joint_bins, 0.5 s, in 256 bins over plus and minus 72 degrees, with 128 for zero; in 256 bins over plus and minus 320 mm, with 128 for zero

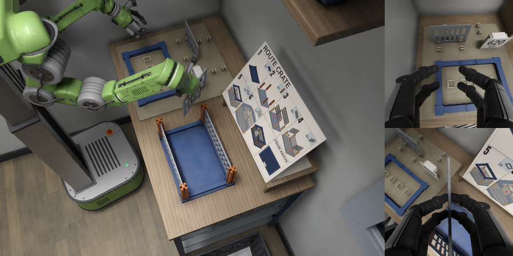R joints 35 -27 96 56 80 -139 89, 487 -351 268, 43 23 -87, 51 -86 3, 0, tips 18 -6 145, 18 9 146, -18 8 146, -18 -6 146. L joints -17 -57 86 88 28 -95 120, 474 81 201, 58 -16 -80, -26 -96 0, 35, tips 18 25 146, 18 -26 146, -18 -25 146, -18 25 146. Torso joints 734. Base. Camera 145 -967 1268, 22 42 -88, 87 -50 -2

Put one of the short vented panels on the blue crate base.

158 140 125 117 124 131 126 0 128 128 128 128 128 128 128 128 128 128 128 128 128 128 128 128 128 128 128 72 128 128 128 128 128 128 128 128 128 128 128 128 128 128 128 128
